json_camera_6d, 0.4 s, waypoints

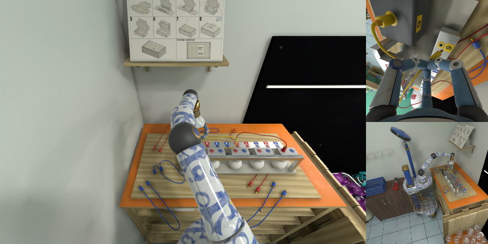R 97 98 814, 24 87 43, 29 -49 82, 0, tips 0 -6 135, 4 4 135, -8 4 134. Base. Head 0 40. Camera 1603, 0 -76 -64
{"arm": {"position": [0.097, 0.098, 0.814], "rotation": [-0.926, 0.075, 0.371, 0.291, -0.486, 0.824], "gripper": 0.000, "thumb": [0.000, -0.006, 0.135], "index": [0.004, 0.004, 0.135], "middle": [-0.008, 0.004, 0.134]}, "base": [0.000, 0.000, 0.000], "head": [0.002, 0.700]}

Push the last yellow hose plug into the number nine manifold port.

{"arm": {"position": [0.097, 0.099, 0.815], "rotation": [-0.926, 0.072, 0.370, 0.291, -0.488, 0.823], "gripper": 0.000, "thumb": [0.000, 0.004, 0.127], "index": [-0.007, -0.004, 0.124], "middle": [0.005, -0.003, 0.125]}, "base": [0.000, 0.000, 0.000], "head": [0.002, 0.701]}
